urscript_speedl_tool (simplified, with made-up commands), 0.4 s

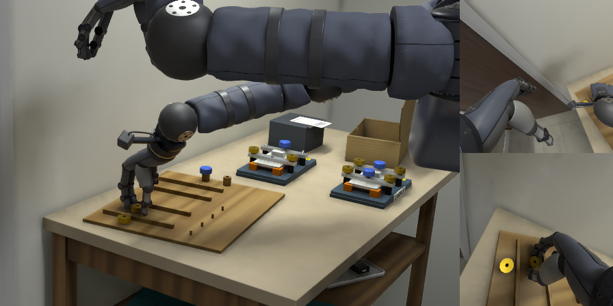R -152 555 1437, 0 100 0, -63 0 78, 31, tips 15 24 125, 24 69 125, 6 70 125, -10 40 66, -21 39 60. L -164 221 1255, 0 100 0, 95 0 -30, 96, tips 15 12 123, 21 -106 124, 4 -106 125, -13 -107 122, -28 -104 102. Base. Camera 578, 2 29 96, 100 -6 0

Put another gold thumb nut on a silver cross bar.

right: speedl(in_tool([0.000, 0.000, 0.000, 0.00, 0.00, 0.00]), a=5)
right: rq_move(214)
right: set_thumb([0.000, 0.013, 0.000])
right: set_index([0.000, -0.014, 0.000])
right: set_middle([0.000, -0.014, 0.000])
right: set_ring([0.000, 0.000, 0.000])
right: set_little([0.000, 0.000, 0.000])
left: speedl(in_tool([0.000, 0.000, 0.000, 0.00, 0.00, 0.00]), a=5)
left: rq_move(0)
left: set_thumb([0.000, 0.000, 0.000])
left: set_index([0.000, 0.000, 0.000])
left: set_middle([0.000, 0.000, 0.000])
left: set_ring([0.000, 0.000, 0.000])
left: set_little([0.000, 0.000, 0.000])
set_base([0.000, 0.000, 0.000])
